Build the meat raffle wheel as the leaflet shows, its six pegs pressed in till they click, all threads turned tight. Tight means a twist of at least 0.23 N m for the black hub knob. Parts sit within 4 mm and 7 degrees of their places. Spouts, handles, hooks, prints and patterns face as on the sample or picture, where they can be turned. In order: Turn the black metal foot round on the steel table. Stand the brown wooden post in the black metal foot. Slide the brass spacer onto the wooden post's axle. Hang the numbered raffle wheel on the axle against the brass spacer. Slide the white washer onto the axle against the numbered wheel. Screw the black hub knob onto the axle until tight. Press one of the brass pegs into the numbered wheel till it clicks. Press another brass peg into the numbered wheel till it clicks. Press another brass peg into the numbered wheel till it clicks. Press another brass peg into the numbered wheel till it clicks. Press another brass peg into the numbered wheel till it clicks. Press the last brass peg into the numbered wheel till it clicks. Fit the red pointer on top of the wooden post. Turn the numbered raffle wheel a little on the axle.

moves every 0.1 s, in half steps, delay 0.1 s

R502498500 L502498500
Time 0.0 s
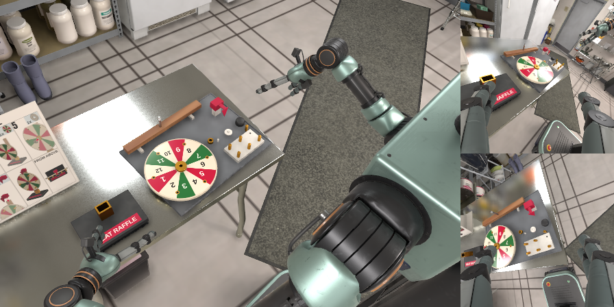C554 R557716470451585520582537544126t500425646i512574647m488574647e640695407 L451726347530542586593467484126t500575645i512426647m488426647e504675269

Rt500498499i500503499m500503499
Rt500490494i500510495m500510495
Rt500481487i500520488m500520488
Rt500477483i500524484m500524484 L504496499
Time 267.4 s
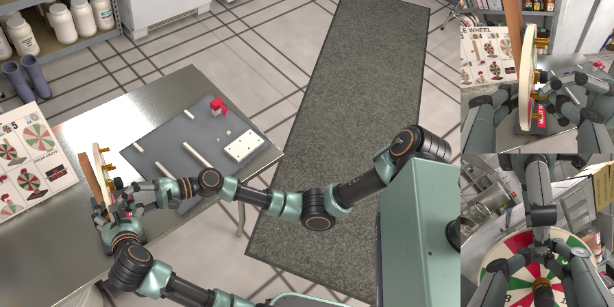C554 R449718364407490465491413549000t500493645i512512647m488498642e582732370 L447715361467547582593500537034t500523644i512473646m488472646e538708287

R495494495 L508498500t500473488i500526491m500526491
R495494497 L510498500
hold
R498496499 Lt500475489i500527491m500527491
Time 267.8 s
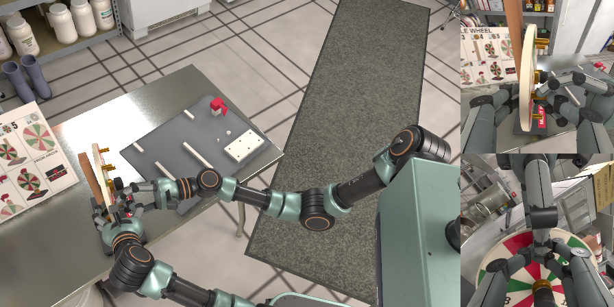C554 R448718364407490465491413549000t500494645i512512646m488498642e581731370 L446715361466547582593500538031t500521644i512473646m488473646e539709287

R500496498
R502498500
R504498501 L508498500
R504498501 L506496499
L504496499t500474488i500526491
L501496498m500526491
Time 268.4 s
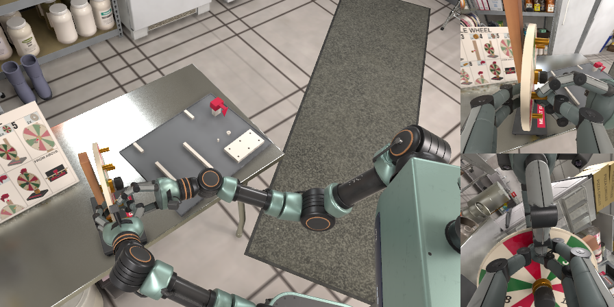C554 R449718364407490465491413549000t500494645i512512646m488498642e582732370 L447715361467547582593500538031t500522644i512474646m488474646e539709287

hold
L501496498
R504498499
Li500525491m500525491
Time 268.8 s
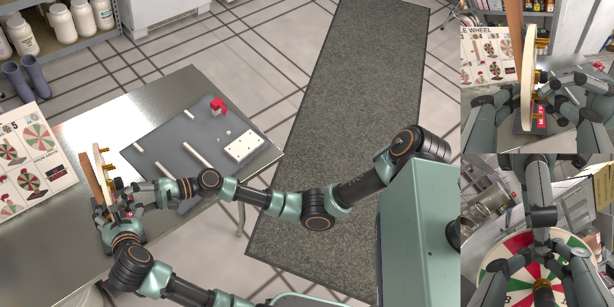C554 R449718364407490465491413549000t500494645i512512646m488498642e582731370 L446715361467547582593500537031t500523644i512474646m488474646e539708287

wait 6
Rt500515493i500480491m500493496 Lt500483494i500515496m500515496
R506498501t500503499i500496499m500499499 Lt500497499i500503499m500503499
Rt500499500i500501500m500501500 Lt500501500i500499500m500499500
Rt500498500i500502500m500502500 L505496497t500502500i500497500m500497500
Rt500497499i500503499m500503499 L507496494t500502500i500496500m500496500
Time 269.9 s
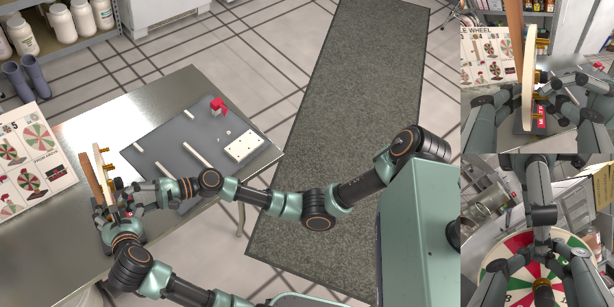C554 R449718365407490465491413549000t500492645i512514647m488499643e582732370 L446715361467547582593500537035t500525645i512474646m488473646e539708287

Rt500493500i500505499m500509501 L508494490t500502500i500496500
R508496500t500485500i500515499m500519503 L507492486i500498500
R515498505t500478501i500521500m500527504 L508490484t500502500
R522502515498502499500t500478500i500518500m500527503 L509488479500502500500t500503500
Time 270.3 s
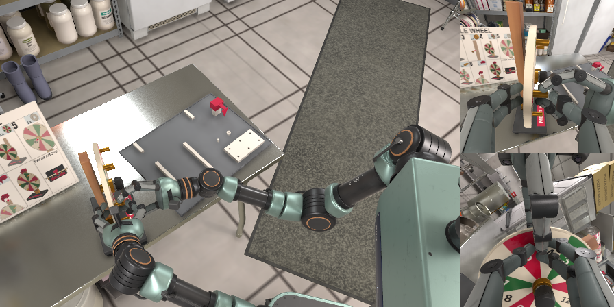C554 R449718365407490465491413549007t500487645i512518647m488505643e582732370 L447715360467547582593500537040t500527645i512470646m488470646e539709286

R527506529495504495500i500509500 L511486477t500503500
R528510547489508490500i500502500 L511484475t500503500
R524520566485512487500m500505500 L510482473502500500500
R518524584479514482500 L508476471504502501500
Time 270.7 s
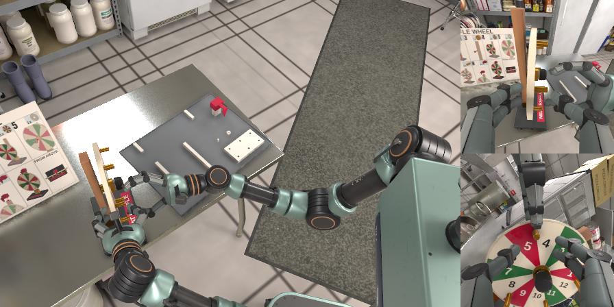C554 R454720370405492468489415552054t500464645i512536647m488533647e587734373 L449712355468547582593500537044t500531645i512469646m488470646e540711284

R514528595477518479500 L507472470507502503500
R513526600474520477500 L507468468511500504500
R516528601473520480500 L506466466514500505500
R520526602473520480500 L506462464514500507500
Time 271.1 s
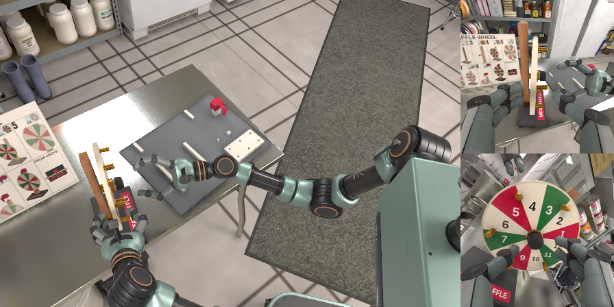C554 R457726389402502480485427566055t500463645i512536647m488536647e592735383 L450707349468542585593499536045t500532645i512469646m488470646e540713280

R522528602473520480500 L505458462514500507500
R524526601473522480500 L506458464514500507500
R527524598471522482500 L506462466514500505500
R531524597472522484500 L505468470512500505500
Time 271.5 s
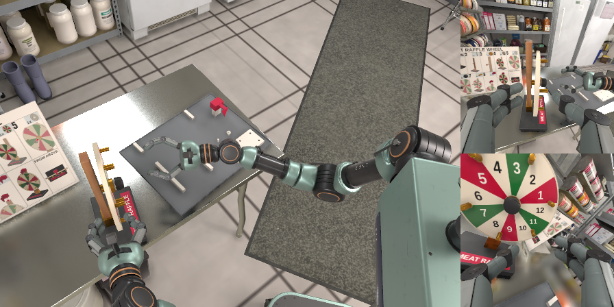C554 R461732411401513492486443581055t500463645i512536647m488536647e596734395 L450699342466533588593500536045t500532645i512469646m488470646e540716274

R536524598474522484500 L504472474509500504500
R540522593474524484500 L504480483507500503500
R544520590474524484500 L504488489504500501500
R547520586476526485500 L503494495502500501500
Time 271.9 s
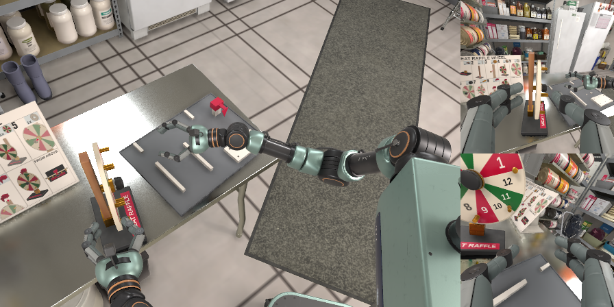C554 R467737429403522503493459591055t500463645i512536647m488536647e602731407 L451694337465526590593500536045t500532645i512469646m488470646e539717269

R551520587476528485500
R551520578476528485500 L501498498
R553516576478528487500
R554516572480530486500
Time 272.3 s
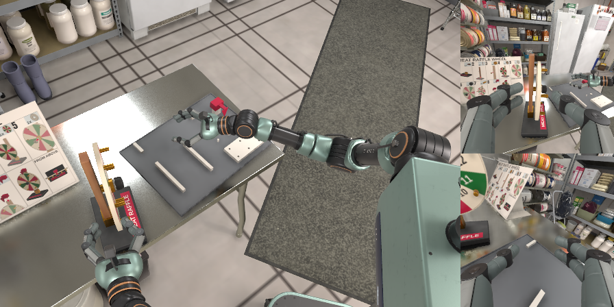C554 R479743449408535516509477597055t500463645i512536647m488536647e609727416 L451693337465525590593500536045t500532645i512469646m488470646e540717268

R555518567480530486500
R556518565480530486500
R558516564482532486500
R557514560485532487500
